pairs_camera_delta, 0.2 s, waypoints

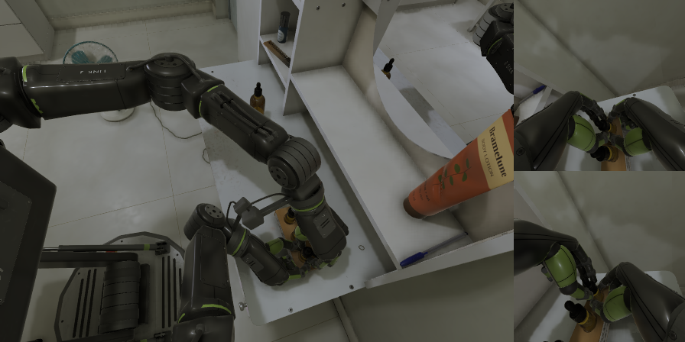R 99 183 543, 81 1 59, 33 82 -47, 7, tips 16 32 123, 15 64 125, 7 45 63, -10 43 56, -22 42 51. L 108 165 515, -4 51 86, -66 -66 37, 16, tips 16 -28 124, 24 -60 126, 6 -57 125, -10 -41 57, -22 -41 52. Base. Camera 594, 4 -51 -86

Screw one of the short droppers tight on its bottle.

R: position x=+0 y=+1 z=+2 rotation rx=+0.1 ry=-0.3 rz=+0.1 grip=-7 thumb thumb_x=+5 thumb_y=+40 thumb_z=-22 index index_x=+10 index_y=-45 index_z=-28 middle middle_x=+0 middle_y=+0 middle_z=+0 ring ring_x=+0 ring_y=+0 ring_z=+0 little little_x=+0 little_y=+0 little_z=+0 | L: position x=+0 y=+0 z=+1 rotation rx=+0.0 ry=-0.2 rz=+0.1 grip=+6 thumb thumb_x=+0 thumb_y=+4 thumb_z=+0 index index_x=+0 index_y=-4 index_z=+0 middle middle_x=+0 middle_y=-4 middle_z=+0 ring ring_x=+0 ring_y=+0 ring_z=+1 little little_x=+0 little_y=+0 little_z=+0 | base forward=+0 left=+0 turn_left=+0.0
